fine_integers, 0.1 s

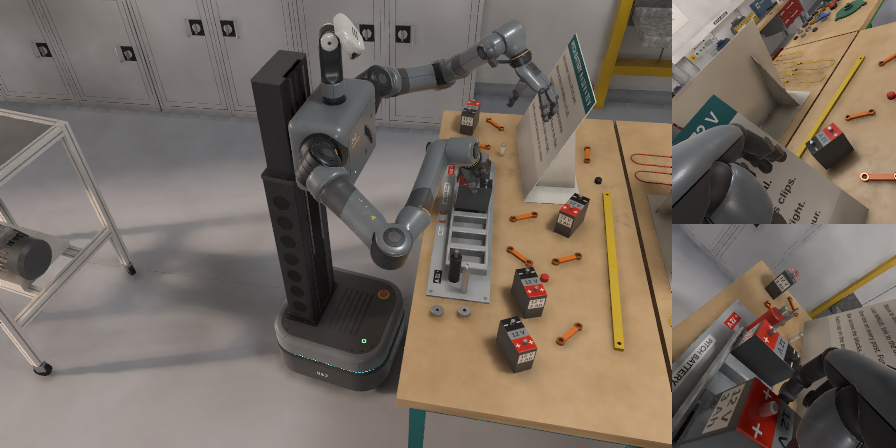R 457 84 130, 24 2 -97, 1 100 3, 26, tips 15 16 124, 26 73 125, 6 45 64, -14 42 56. L 560 254 298, -1 0 -100, -94 34 1, 96, tips 17 13 122, 29 -106 123, 6 -107 125, -18 -107 121. Base. Camera 624 -1269 1229, -31 66 -68, 93 37 -7
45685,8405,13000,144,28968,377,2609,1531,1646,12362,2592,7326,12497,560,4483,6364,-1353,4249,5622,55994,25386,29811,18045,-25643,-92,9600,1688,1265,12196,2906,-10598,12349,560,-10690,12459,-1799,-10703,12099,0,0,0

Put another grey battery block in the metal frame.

45579,8345,12770,152,29340,379,1101,1985,4902,11519,2292,4218,11377,560,4489,6361,-1342,4253,5613,55870,25350,29892,18051,-25652,-82,9600,1684,1263,12196,2906,-10598,12349,560,-10690,12459,-1799,-10703,12099,0,0,-2
